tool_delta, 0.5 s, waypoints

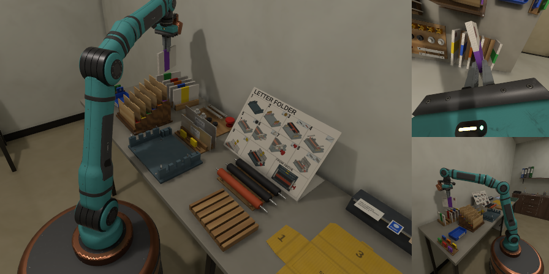R -173 500 1430, 0 100 0, -89 0 46, 10. Camera 802, 4 59 80, 100 -6 0

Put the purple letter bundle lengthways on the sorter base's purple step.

R594480450500500431490
